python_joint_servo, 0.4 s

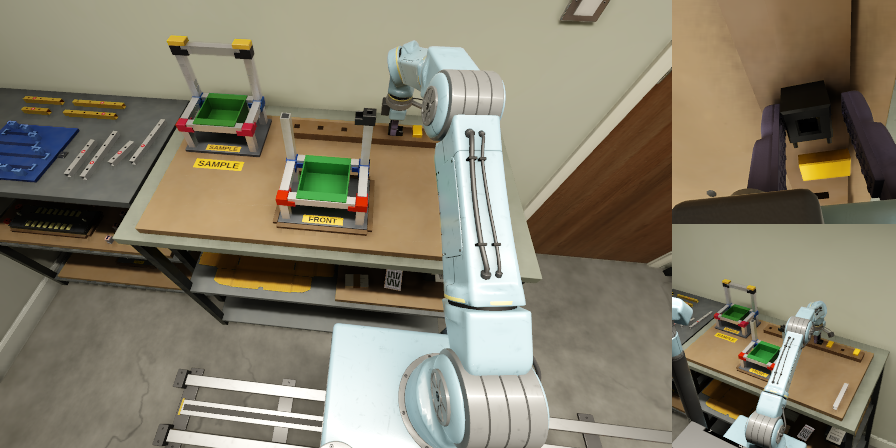R joints -7 60 4 56 -25 75 -101, 731 100 66, 0 0 -100, 100 0 0, 35. Torso joints 534. Base. Camera 10 192 658, 54 6 -84, 10 -99 0
arm.servo_j([-0.116, 1.045, 0.075, 0.984, -0.438, 1.312, -1.756])
arm.gripper.move(0.035)
torso.move(0.534)
base.move(0.000, 0.000, 0.000)

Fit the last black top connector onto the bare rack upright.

arm.servo_j([-0.116, 1.046, 0.075, 0.980, -0.439, 1.314, -1.758])
arm.gripper.move(0.018)
